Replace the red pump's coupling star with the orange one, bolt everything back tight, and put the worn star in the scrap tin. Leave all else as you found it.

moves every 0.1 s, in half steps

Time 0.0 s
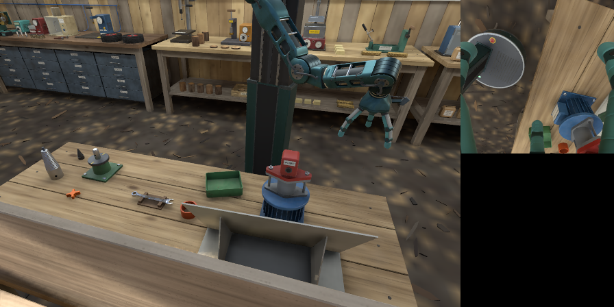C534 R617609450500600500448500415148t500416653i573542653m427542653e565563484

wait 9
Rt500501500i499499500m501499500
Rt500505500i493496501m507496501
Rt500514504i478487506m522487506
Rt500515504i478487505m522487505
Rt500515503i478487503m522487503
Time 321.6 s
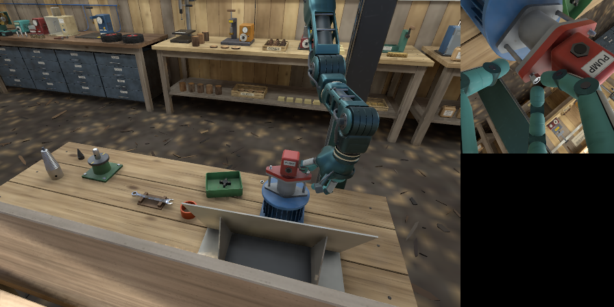C534 R558616406471572563471430566032t500454653i512507652m489506652e571554447

R501500502500500500500i500500501
Rm499501501
R500500500500492500500
R505500504500452500500
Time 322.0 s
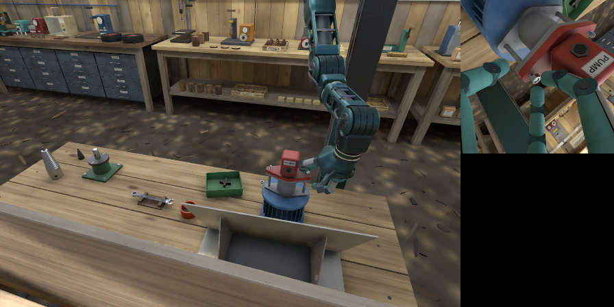C534 R558616406467572561467431564033t500454653i512507653m488507652e572554447

R510500508500410500500
R513500513500390500500
R511500517500386500500
R505500518501386502500
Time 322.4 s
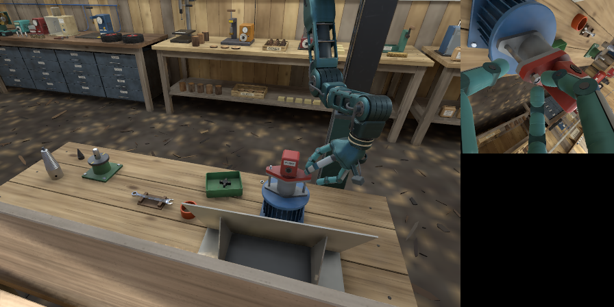C534 R560616407436572525433431527033t500454653i512507653m488507653e578568463

R498500518501386502500
R494504516502384499500
R494506513502394499500
R497510509501432502500
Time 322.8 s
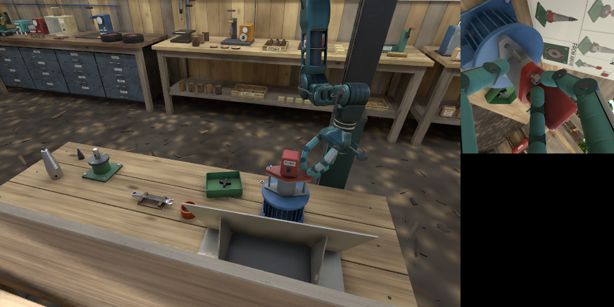C534 R559617410440572466437431465033t500454653i512507653m488507653e576579485

R500512500499480503500
R503510493501528502500i500500499
R505506489502562499500i498499498
R506502487500574500500i496498497
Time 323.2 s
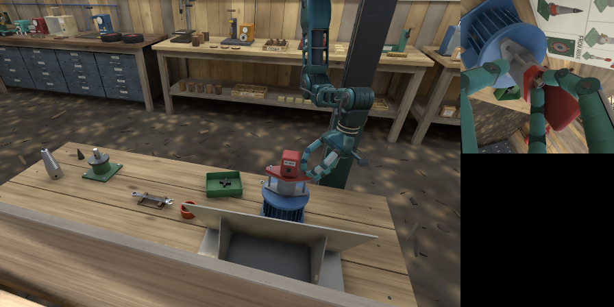C534 R560618409433572482430431481035t500454653i514508653m486508653e577578482

R503500486500576500500i494497497m502499499
R501498487500576500500i494496497m504498498
R499498488499578498500i494496498m506496497
R498498489499576498500i495497499m508495496
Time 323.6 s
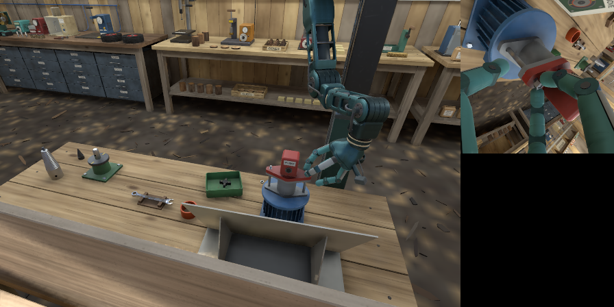C534 R560618408434572521432430522034t500454653i511507652m486508653e578570466

R496500491500576500500i495497500m509495495
R494500492500576500500
R492500491499576498500
R492500491497576499500
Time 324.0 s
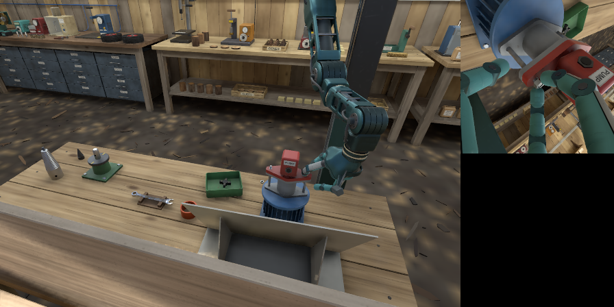C534 R559618407456572554454430555034t500453653i512507654m487508653e575559452

R491498494498570501500
R493492497500544500500i503501499m502499500
R499486498499508498500i505503500m502499500
R508490504499454498500i505503500
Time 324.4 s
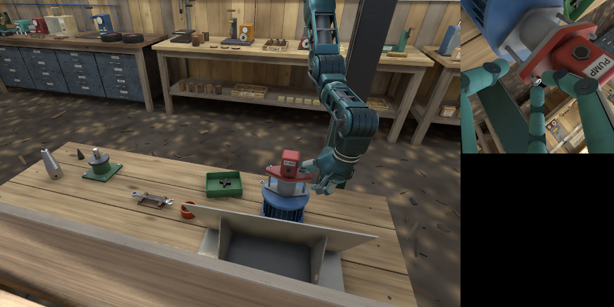C534 R558616406468572562467431564034t500454653i514508653m489507652e571553447

R512496511500408500500i501501500
R514500517501388502500i498499499m499500500
R511498519500384500500i497498499
R505500518500384500500
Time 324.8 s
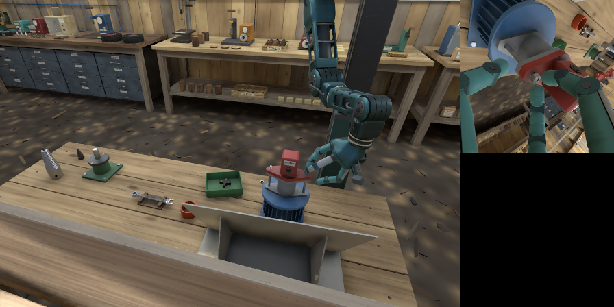C534 R560616408433572518430431519034t500454653i513508653m488507652e578568463

R499502517501386502500
R495504518501386502500
R494506516500394500500
R497510509500434500500
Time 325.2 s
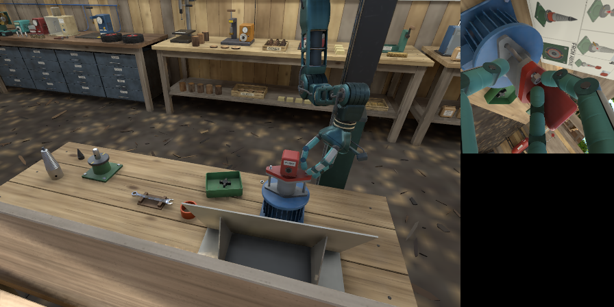C534 R559617410440572465437431465033t500453653i512507652m488507652e576579486

R500512500501480502500
R503510491501528502500
R504506488503562501500i498499500
R504502488502576499500i496498499
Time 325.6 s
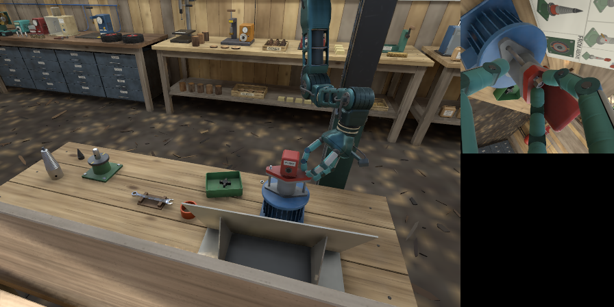C534 R559618409433572482431430481035t500453653i514508653m487508653e577578482

R503500486500576500500i495497499
R501500487500576500500i494497498m503498499
R501500490499576498500m505497498
R496500491499576498500m507496497
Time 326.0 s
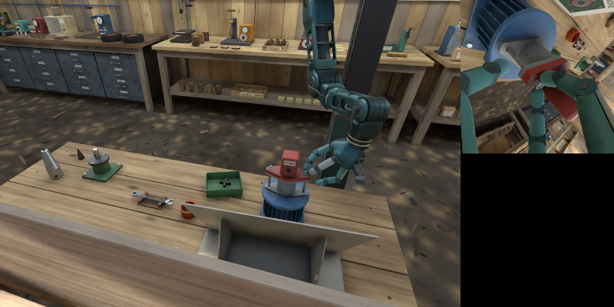C534 R560618408434572521432430522034t500453653i512507653m486508653e578570467

R496500491500576500500i496498497m509495495
R494500492500576500500
R492500491499576498500
R492500491497576499500i501500500m501499500
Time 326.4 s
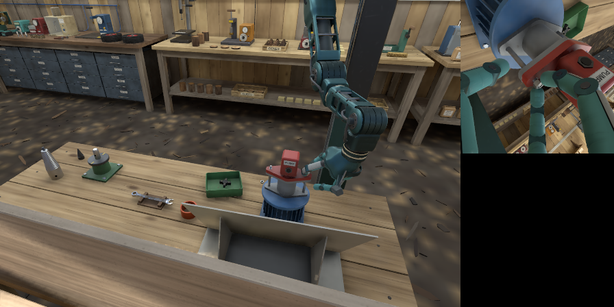C534 R559618407456572554454430555034t500453653i512507652m487508653e575559453

R492498491498570501500m502499500
R495492496500544500500i501500501m503498499
R499484498m506497497
R500488500m507496496
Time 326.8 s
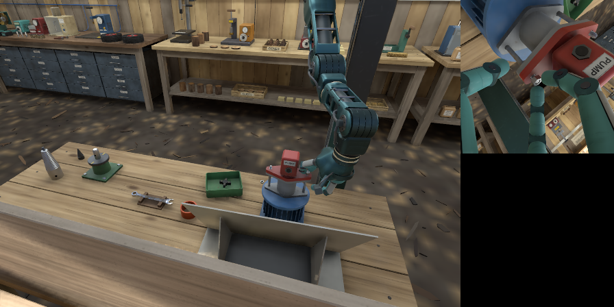C534 R558616406472572564471430565032t500454653i513507653m490506652e571553446

Ri499500500m503498498
Rm498501501
hold
R501500502500492500500m497502502
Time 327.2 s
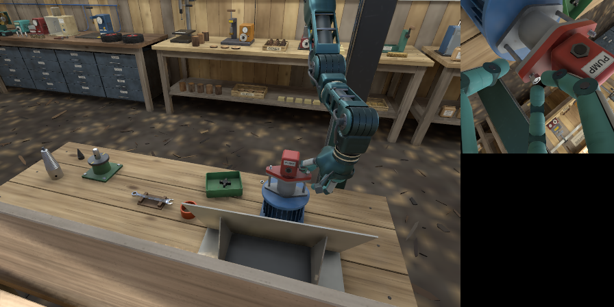C534 R558616406471572563470430565032t500454653i512507653m490506652e571553446

R508500504500454500500m498501501
R513500508500410500500
R514500514500388500500
R511498519500386500500
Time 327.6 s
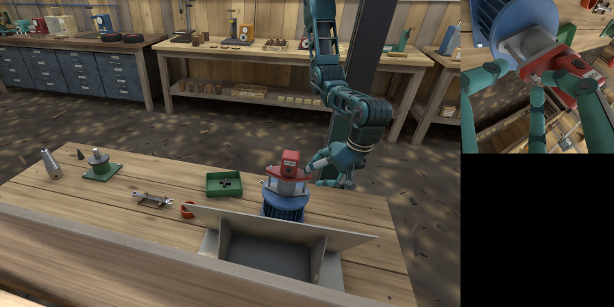C534 R559616407443572539440431540033t500454653i512507653m488507652e577564458

R503500519500386500500
R498502518500386500500
R496504515501386502500
R494506513501394502500
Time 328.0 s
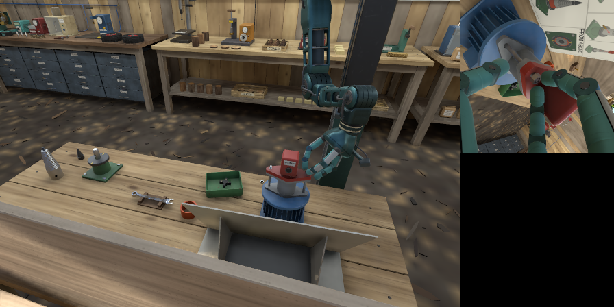C534 R559616410435572475433431475033t500453653i512507653m488507652e577577480

R496508508501432502500
R500512500500480500500
R504510492500528500500i499500499
R505506489503560501500i498499498
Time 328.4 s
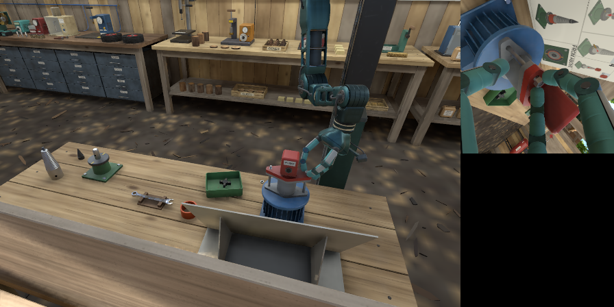C534 R560618410436572472434430472035t500453653i514508653m487507653e576579486

R504502488503574501500i496498497
R501500487500578500500i495497497
R499500488497578499500i495497498m503498499
R498500489499576498500i495497499m505497498
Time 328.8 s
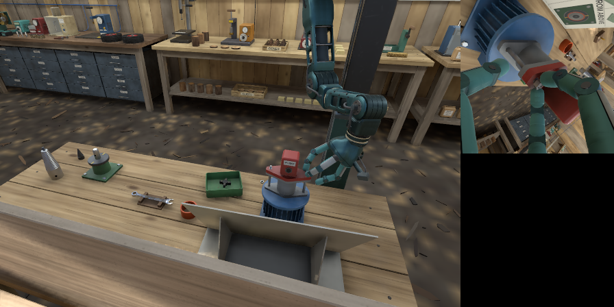C534 R560618408431572511429430512034t500453653i512507651m486508654e578573471

R498500489500576500500i496498500m507496496
R496500491500576500500m508495496
R494500492499576498500
R492500491499576498500
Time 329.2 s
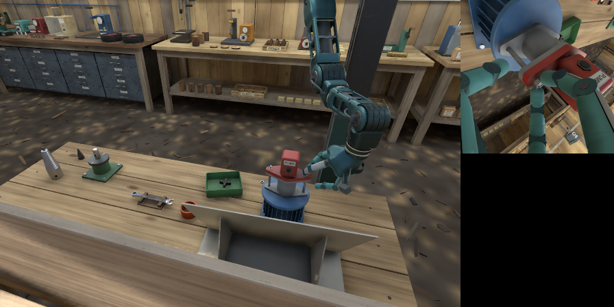C534 R559618407448572547447430548034t500453653i512507653m487508653e576562456

R492500491499576498500
R491498494498570501500
R495492496498544501500
R499486498499508498500
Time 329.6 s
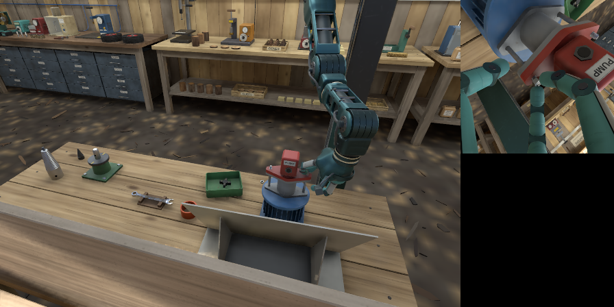C534 R558617406471572563470430565029t500453653i510506652m490506651e571553446

R506490506499454498500i502501500m499501500
R512496511500408500500m494503503
R514500517501388502500m493504503
R509500518501384502500m498501501
